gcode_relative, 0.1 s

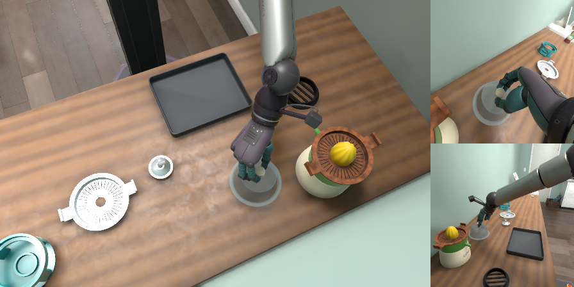R 710 70 105, 32 12 -94, 36 -93 0, 19, tips 15 29 124, 24 63 125, 7 62 125, -10 43 56, -22 42 51. Camera 864 -156 847, -32 20 -92, 42 91 5

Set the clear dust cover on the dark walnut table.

G91 G1 X0.0 Y0.1 Z-6.4 A0.0 B0.0 C0.0 S4.3
